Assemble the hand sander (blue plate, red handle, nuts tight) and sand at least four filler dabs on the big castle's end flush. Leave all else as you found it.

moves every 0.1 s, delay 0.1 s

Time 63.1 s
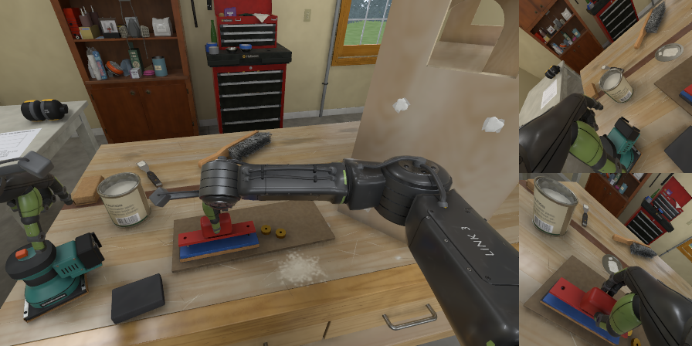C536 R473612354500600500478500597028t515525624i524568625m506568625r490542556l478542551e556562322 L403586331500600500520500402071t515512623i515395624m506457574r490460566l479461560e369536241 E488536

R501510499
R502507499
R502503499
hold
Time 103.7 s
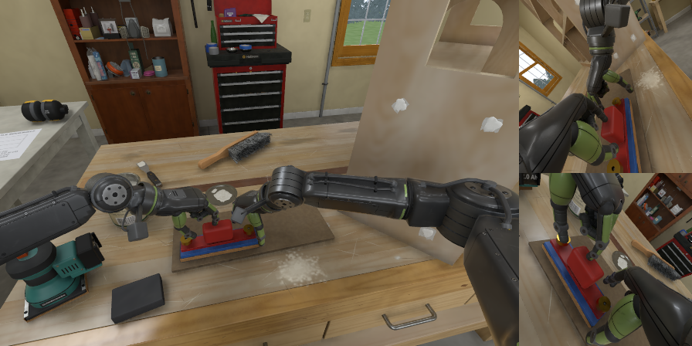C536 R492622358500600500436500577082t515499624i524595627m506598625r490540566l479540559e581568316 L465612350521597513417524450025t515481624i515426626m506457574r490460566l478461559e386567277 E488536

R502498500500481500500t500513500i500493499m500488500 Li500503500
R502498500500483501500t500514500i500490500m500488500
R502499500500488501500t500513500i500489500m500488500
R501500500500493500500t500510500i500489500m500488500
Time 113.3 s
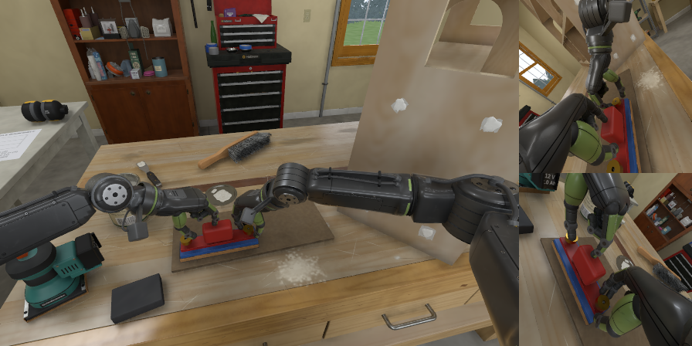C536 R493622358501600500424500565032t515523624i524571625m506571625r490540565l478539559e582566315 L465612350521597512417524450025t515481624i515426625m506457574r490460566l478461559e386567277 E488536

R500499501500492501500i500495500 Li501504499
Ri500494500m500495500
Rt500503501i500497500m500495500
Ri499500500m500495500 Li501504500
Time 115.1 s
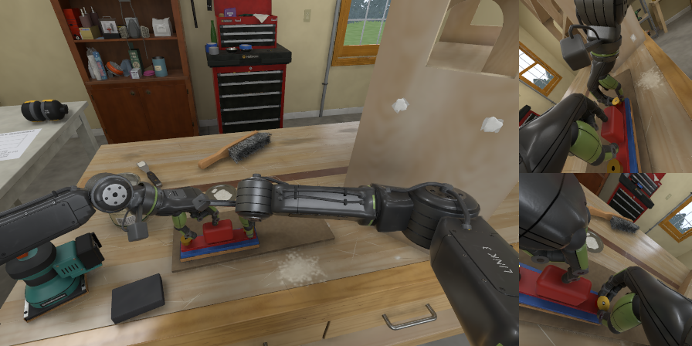C536 R492621358499600501508500600018t511531624i524564626m506564626r490541558l479540553e569572319 L465612350521597512417524450025t515481624i515425626m506457574r490460566l478461559e387567277 E488536

hold
Rt510522492m500487494r499501499l500501499
hold
Rt509520493i498489496m500488495
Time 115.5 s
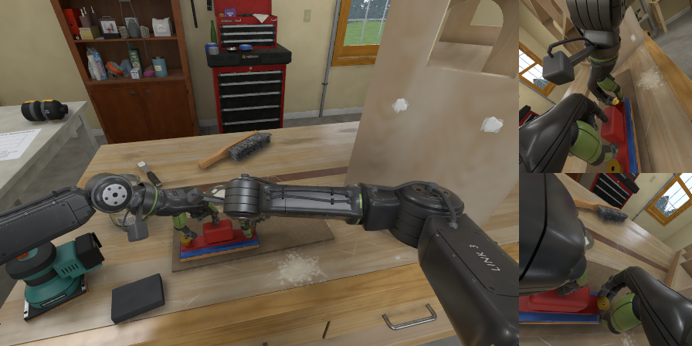C536 R493621358500600500520500598018t511531624i524563626m506564625r490542556l478541551e564572320 L465612350521597513417524450025t515481624i515426626m506457574r490460566l478461559e387567277 E488536

Rt504510497i499495498m500495498 Li501505499
Rt499500500i500501500m499501500r501499500l500499501
Rt499498500i500503500m499503500
R501500498500501500500t499496500i500504500m499504500
R501500499t501493500i499507500m500506500r500500503l501499502
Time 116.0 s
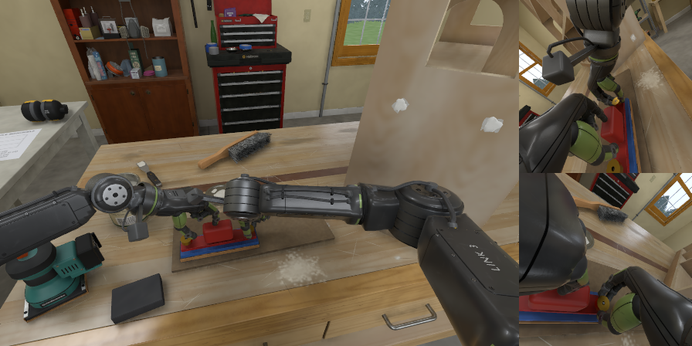C536 R493622358500600500520500598022t511529624i524566626m506566626r490542556l478541552e564572320 L465612350521597512417524450025t515481624i515425625m506457574r490460566l478461559e387567277 E488536

Rt503494501m501505500r500499504l501498503
Ri499503500m501502500l501499505
Rt503499501r499499506 Li501505500
R500499500500494500500t502500500i500499500l500500503
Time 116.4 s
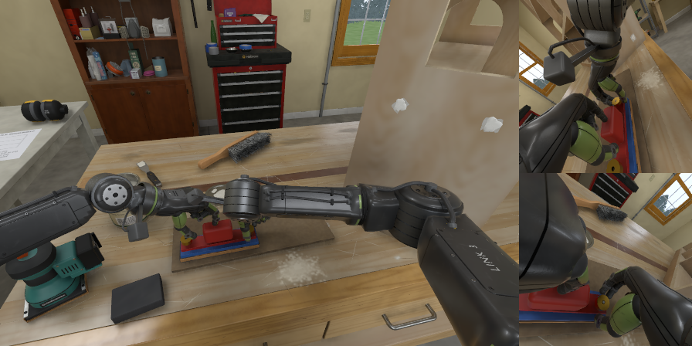C536 R493622358500600500521500598034t513523624i523572626m506572626r491541560l479539555e564572320 L465612350521597512417524450025t515481624i515425625m506457574r490460566l478461559e386567277 E488536

R500499500500486500500r500500504
R501500499500475500500r500500502l500500502 Li501506501
R501500499500463501500
R502499500501457501500r500500501e533492492
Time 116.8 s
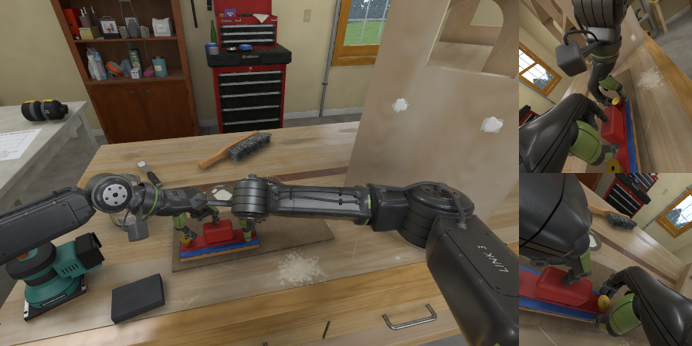C536 R493622358501600500500500600034t515523625i523571626m506571625r490540565l478539558e569572319 L465612350521597512417524450025t515481624i515425625m506457574r490460566l478461559e387567277 E488536

R502499500501456501500
R501499500501463501500
R500499501501473501500t500503500i500496500m500497500 Li500505499
R500499501500485501500t500505500i500494500m500495500
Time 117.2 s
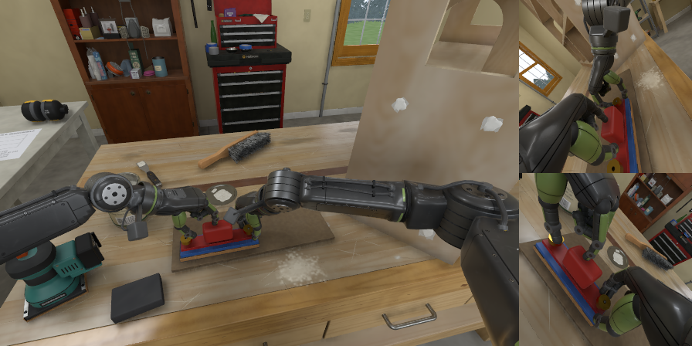C536 R493622358500600500442500582034t515523624i523571626m506571625r490540566l478539559e580569316 L465611350521597513417524450025t515481624i515426626m506457574r490460566l478461559e386567277 E488536

Rt500505500i500494500m500495500
Rt500505500i500494500m500495500
Rt500505500i500499500m500497500
Ri500499499m500500499
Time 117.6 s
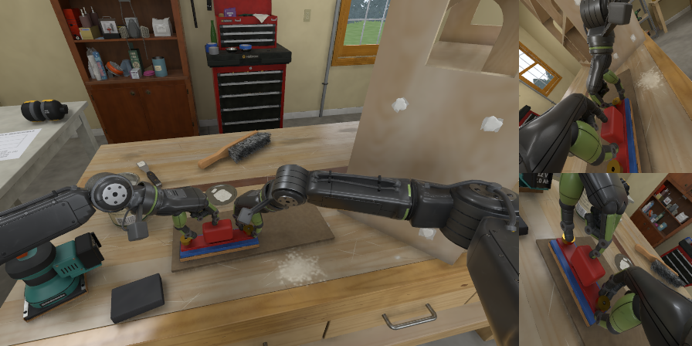C536 R493622358500600500432500573023t515528624i524566626m506566626r490540566l478539559e582568315 L465612350521597512417524450025t515481624i515426625m506457574r490460566l478461559e386567277 E488536

Rt501507498i499493498m500495498r500500499 Li501505500
Rt502518494i498486496m500489496r500500497l501500498
Rt503528488i498481494m499484493 Li501504500
Rt503529488r500500497l501500497
Rt504529488i497482494m499485494r500500497
R500499499500505500500r500500497l501500498
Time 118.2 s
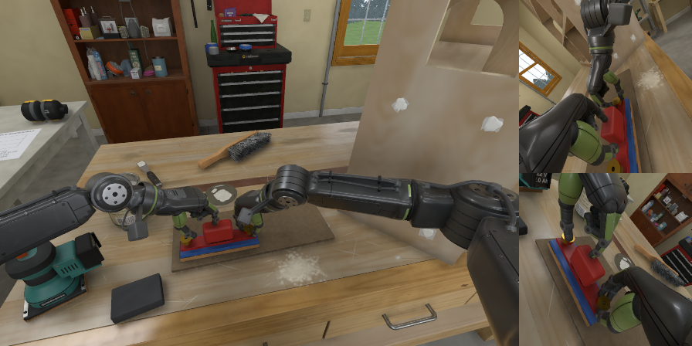C536 R493622358500600500432500573018t515531624i525564626m506564625r490540563l479539557e582569315 L465612350521597512417524450025t515481624i515426625m506457574r490460566l478461559e386567277 E488536

R500499499500511500500r500500497l500500498
R500499499500519499500r500500497l500500498
R500500499499527499500
R500500499499532500500t508528488m499484493r500501498l500501498e482503506
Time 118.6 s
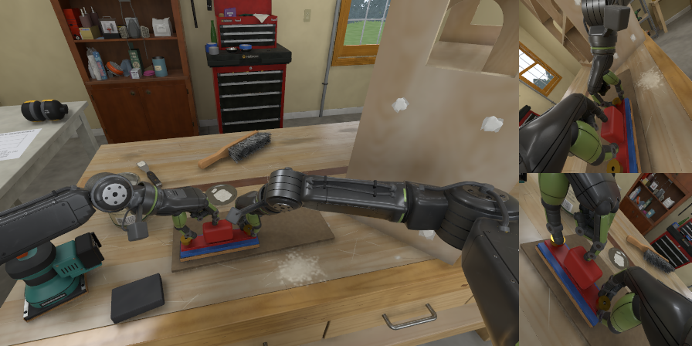C536 R492622358500600500449500586018t511531624i524563626m506565626r490540559l479539554e580569316 L465612350521597512417524450025t515481624i515425625m506457574r490460566l478461559e386567277 E488536

R501500500500533500500
R502500500500528499500t510528488m499482492r500501498l500501498 Li501505499
R503500500499522499500 Li501506499
R504500500499513499500i498487495r499501499l500501499
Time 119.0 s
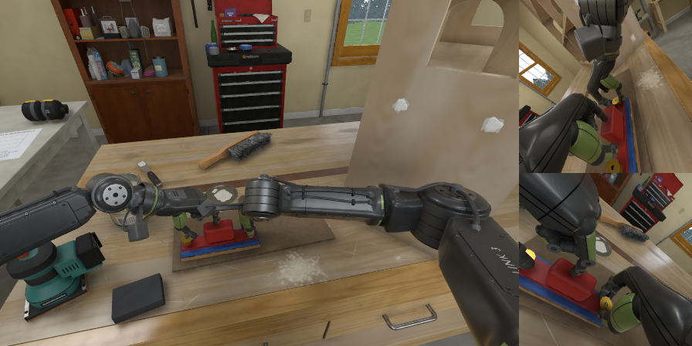C536 R492622358499600501490499599017t511532623i524560625m506567626r491541557l479540552e572572318 L466612350521597512417524450026t515481624i515424625m506457574r490460566l478461559e387567277 E488536

R504500500500506499500 Li501507500
Li501508500
Rt511528488m499480491r500502499l500501499
Rt510525490i497489496m499482492r500501499
Rt505512497i499495498m500492497l501500500 Li501508500
Rt499500500i500501500m500501500r500499501l500499501 Li501509500
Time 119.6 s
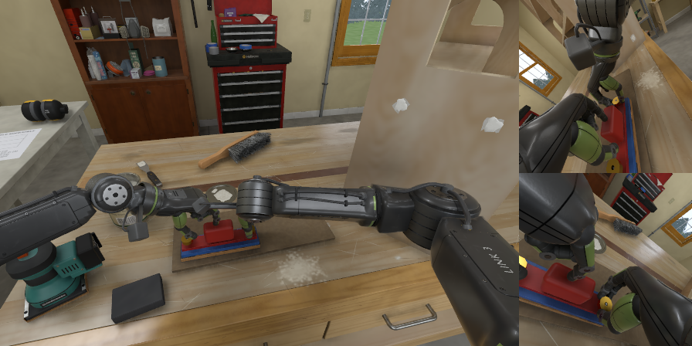C536 R492622358500600501497499600017t512532623i524560625m506567626r490542556l478542551e570572319 L466612350521597512417524450026t515481624i515424625m506457574r490460566l478461559e387567277 E488536

Rt500498500i500502500m500502500 Li501509499
Rt500496500i500504500m499504500
Rt502492500i500509500m500506499r500499502l501499502
Rt502493500i500509499r500499504l501499504
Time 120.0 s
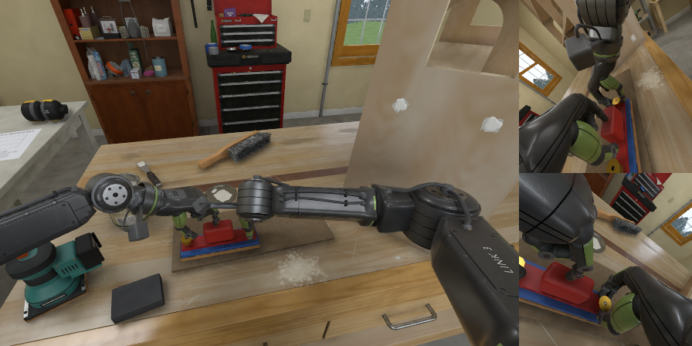C536 R492622358500600501498499600024t512528624i525564625m506570626r490541557l478541552e569572319 L466612350521597513417524450025t515481624i515425625m506457574r490460566l478461559e387567277 E488536

Rt503496501i499508500m500501500l501499503
Ri499502500m500497500r500500506l501499505
Li500508500
Ri500498500r500500504l500500504
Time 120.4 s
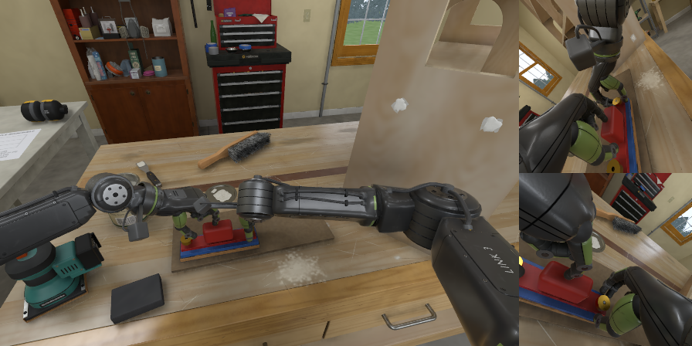C536 R493622358500600501498499600035t514523624i524572625m506572625r490540563l479539557e569572319 L465612350521597513417524450025t515481624i515426625m506457574r490460566l478461559e386567277 E488536

Rl500500502
hold
Rr500500501
Li501507499
hold
R499500500
hold
Li501507499
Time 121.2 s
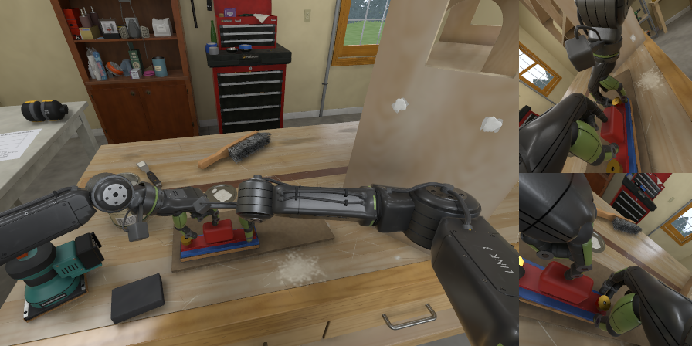C536 R492622358500600500498500600033t515523625i524571625m506571625r490540566l479539560e569572319 L466612350521597512417524450025t515481624i515426625m506457574r490460566l478461559e386567277 E488536

Li502507499
hold
R500499499500497500500
R501499499500489500500e509494499
R501499500500478500500
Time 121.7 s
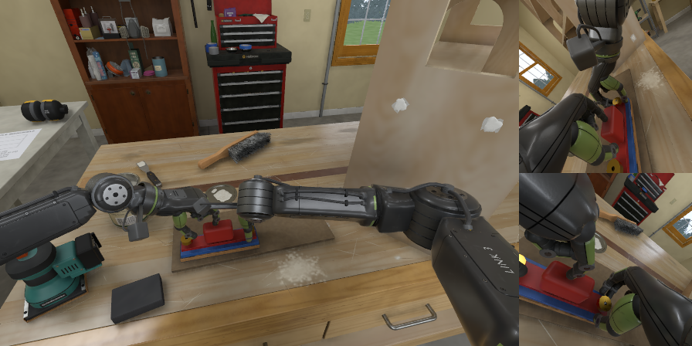C536 R492622358500600500494500600033t515523625i524571625m506571625r490540566l479539560e569572319 L466612350521597512417524450025t515481624i516425625m506457574r490460566l478461559e387567277 E488536

R502498500500465501500
R502498500500459501500
R501498501501465501500
R500498501501476501500t500506500i500496500m500495500 Li500508500
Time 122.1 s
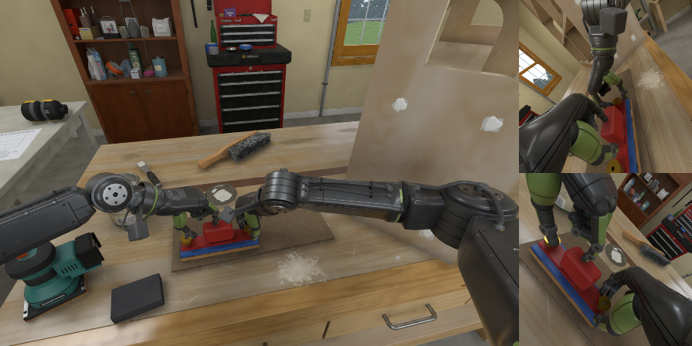C536 R493622358500600500446500584033t515523625i524571625m506571625r490540566l479539560e579569316 L465612350521597513417524450025t515481624i515426625m506457574r490460566l478461559e386567277 E488536

R500499500501488501500
Rt500506500i500496500m500495500
Rt500505500i500496500m500495500
Rt501500500i500496500m500497500
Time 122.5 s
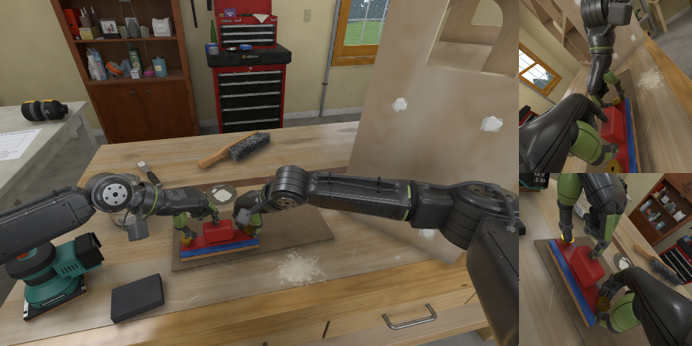C536 R492622358500600501433499574023t515528625i524566625m506566626r490540566l479539560e582569315 L465612350521597513417524450025t515481624i515426626m506457574r490460566l478461559e386567277 E488536

Ri500496500m500500499
Rt501505499i499499500m500497499
Rt501518495i499495498m500492497r500500498l500500498 Li501507499
Rt502526492i498491497m499488496r500500497l501500497
hold
Rt502523492i498490497r500500497l501501497
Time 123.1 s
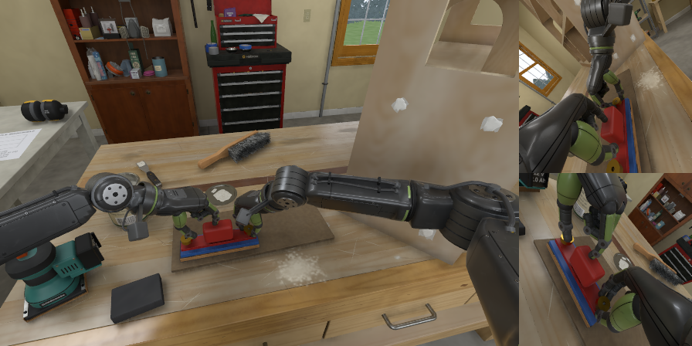C536 R492622358499600501433499575019t514530625i524564625m506564625r490540564l479539557e582569315 L465612350521597513417524450025t515481624i515426625m506457574r490460566l478461559e386567277 E488536

Rr500500497
R500499500500502500500t503522492l500500498
R500499500499508499500t503523492r500500497l500500498 Li502507499
R500500500499516499500t503526490i498488496m500487494l500500498
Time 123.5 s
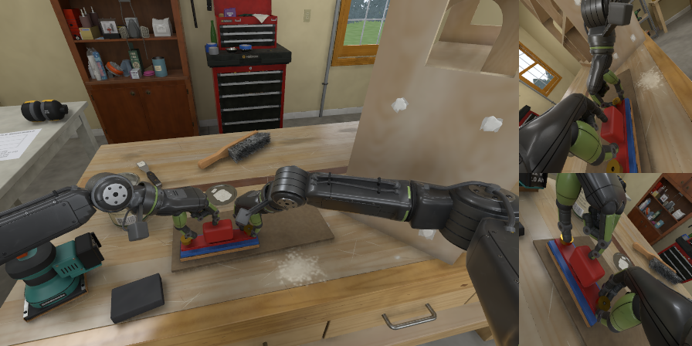C536 R493622358500600500435499576019t514531624i524565625m505564625r490540561l479540555e582569315 L465612350521597512417524450025t515481624i515426625m506457574r490460566l478461559e386567277 E488536

R499500500500524500500t504529489i498486496m500486494r500501497l500501498e490500504
R499500499500530500500t506530487i498486495m500485493l500501498
R500500500499532499500 Li501508500
R500500500499531499500t511530488m500484493r499501498l500501499
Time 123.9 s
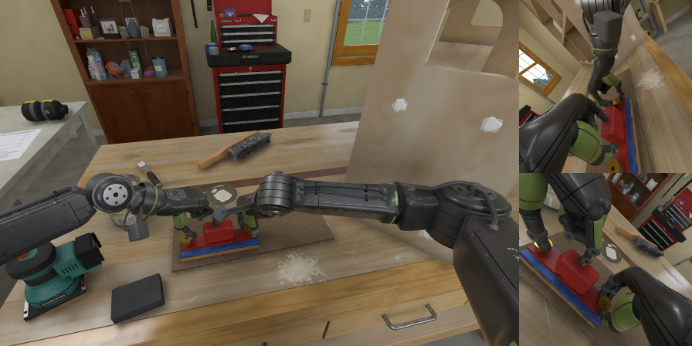C536 R492622358500600500468500595017t508532624i524562625m506565625r490541558l479541552e577570317 L465612350521597513417524450025t515481624i516425625m506457574r490460566l478461559e386567277 E488536

R501500500500525500500t514530488i498489496m499483493l500501499
R501500500500518500500t517530488m499482492
Rt520530488r500502499
hold
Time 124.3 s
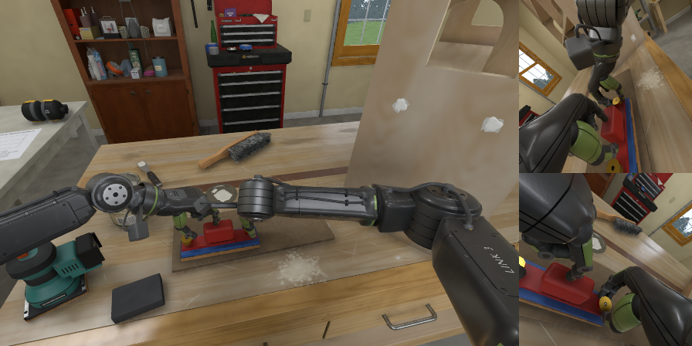C536 R492622358500600501499499600016t504532623i524560624m508566625r490542556l478542551e570572319 L466612350521597512417524450025t515481624i515425626m506457574r490460566l478461559e387567277 E488536

Rt521531487m497481492 Li500509499
hold
Rt508521493i498494498m498487495
R503500500t498505499i500499500m501497499 Li501509499
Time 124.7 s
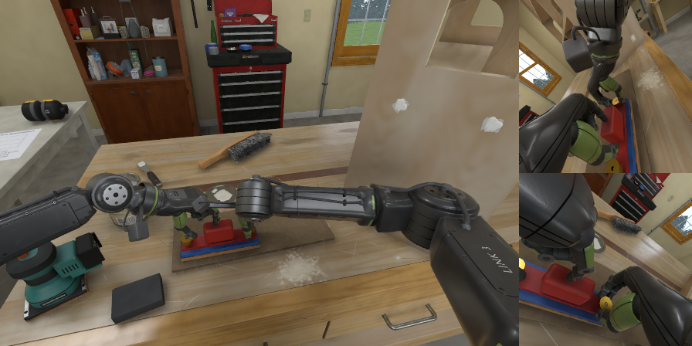C536 R492622358500600500499500600017t515531624i524560624m506566626r490543556l478542551e569572319 L466612350521597512417524450025t515481624i515425625m506457574r490460566l478461559e387567277 E488536

Rt495498500i500502500m501501500
Rt496497500i501504500m501503500
R503500500500501500500t498492499i500507500m501506499r500499501l500500501
Rt501492500i500509501m501507500r500498504l500498504 Li501509499
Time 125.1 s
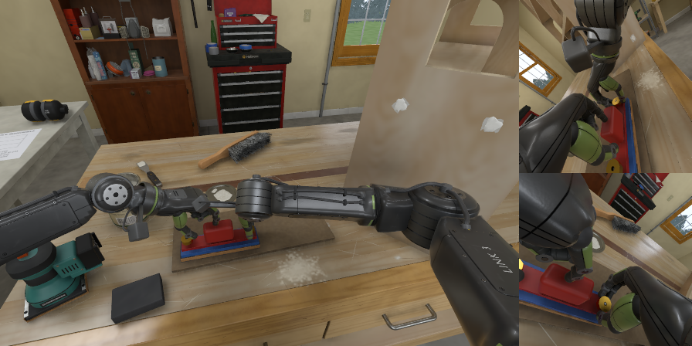C536 R492622358500600500500500600023t511528624i525564624m507569626r490543556l478542551e569572319 L466612350521597512417524450025t515481624i515426625m506457574r490460566l478461559e387567277 E488536

Rt503494500i499510501m500505500r500499503l500499503
Rt503498500i499503501m499499500r500498506l501498505
Rt502501500m499497500r500499504l500500503
R499499499m499497500r500500504l500500503
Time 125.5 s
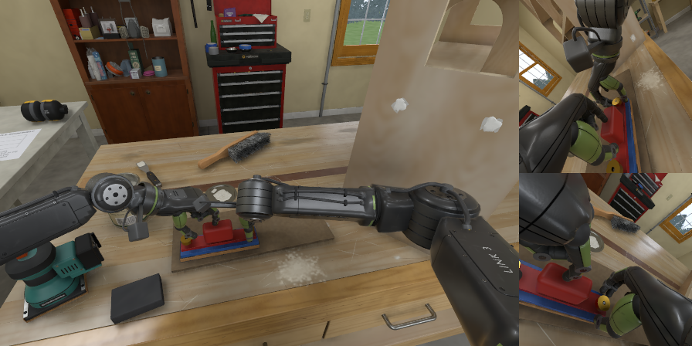C536 R493622358500600500500500600036t514522624i524573625m507573625r490541561l478540556e569572319 L466612350521597512417524450025t515481624i515426625m506457574r490460566l478461559e386567277 E488536

Rt501501500r500500502l500500502
Rr500500502
Rr500500502l501500501
R500500499500497500500r500500502l501500501
R500499500500488500500e508495499
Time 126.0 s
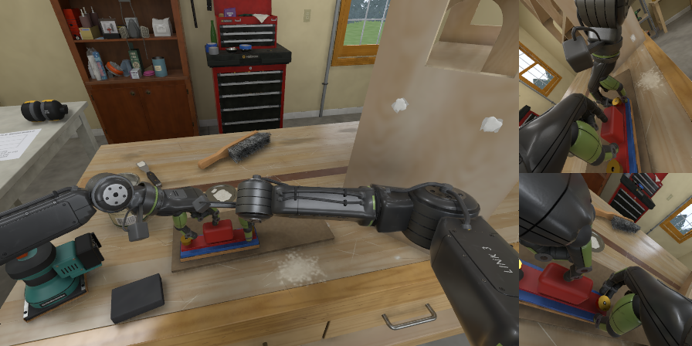C536 R492622358500600500500500600033t515523624i524571625m506571625r490541565l478540558e569572319 L466612350521597512417524450025t515481624i515426625m506457574r490460566l478461559e386567277 E488536

R501499500500477500500r500499501l500499501
R501499500500464500500
R501499500501458500500
R501498501501464501500 Li502508500
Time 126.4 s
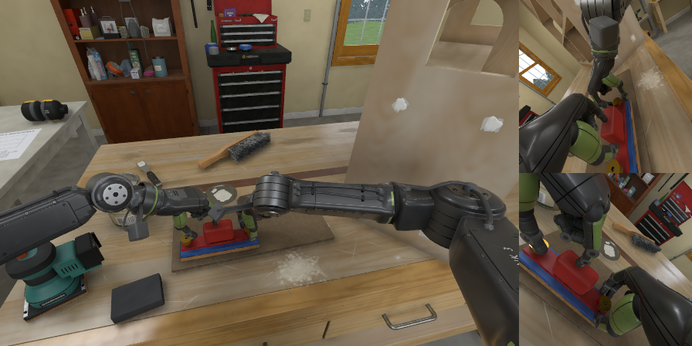C536 R492622358501600500459501591033t515523624i524571625m506571625r490540566l478539560e576570317 L466612350521597512417524450025t515481624i515426625m506457574r490460566l478461559e386567277 E488536

R501498501501475501500t500504500i500495500m500495500e513493496
R500498500501488501500
R500499500500497500500t500504500i500495500m500495500
Rt500504500i500495500m500495500
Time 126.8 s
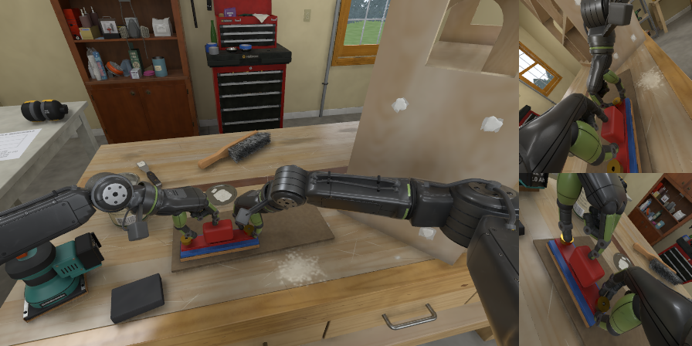C536 R492622358500600501433500575026t515526624i524567625m506567625r490540566l478539560e582568315 L465612350521597513417524450025t515481624i516426626m506457574r490460566l478461559e386567277 E488536

Ri500495500m500495500
Rt500499500i500499500m500497500 Li500508499
Rt501509498i499495499m500496498r500500499l501500499
Rt502522493i498489496m499490495r500500497l501501498 Li500507499
Rt504532487i497483494m499485492l501500497 Li501507499
Rt504531487m499485493r500500497l501500497
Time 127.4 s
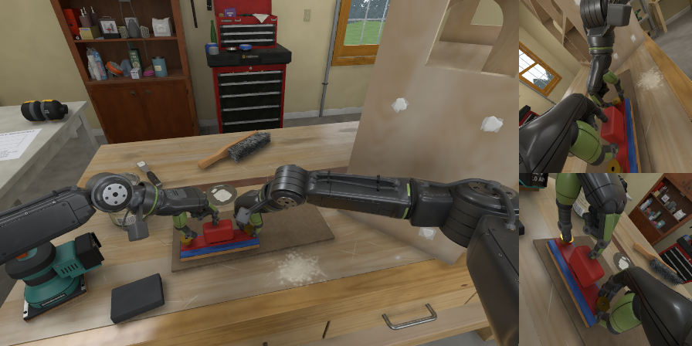C536 R493622358500600500434500575019t515529624i524564626m506563625r490540564l479539558e581568315 L466612350521597512417524450025t515481624i515426626m506457574r490460566l478461559e386567277 E488536

Rt504531487i497482493m500484493r500500497l501500498 Li501507499
Rr500500497l501500498
R500499499500502500500r500500497l500500498
R500499499500508500500
